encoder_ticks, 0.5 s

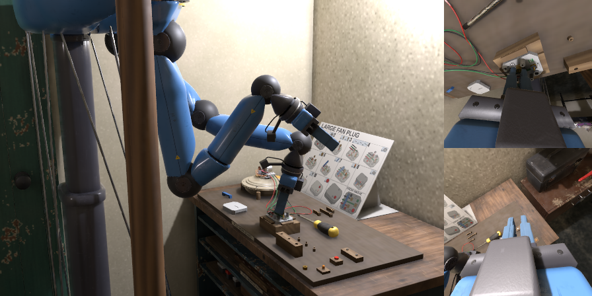R joints 27 1 144 1 -95 -1, 464 -405 348, 69 -33 -64, -43 -90 0, 14. L joints -42 43 39 1 -98 4, 467 -144 85, -21 16 -96, -62 -79 0, 11. Torso joints 832. Base. Camera -318 -1448 638, 40 89 -23, 91 -41 -2
2357,2058,3684,2064,971,2036,14,1565,2541,2497,2062,934,2099,11,832,0,0,2048

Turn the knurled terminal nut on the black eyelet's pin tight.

2357,2057,3685,2065,971,2035,14,1533,2517,2541,1974,931,1758,0,832,0,0,2048
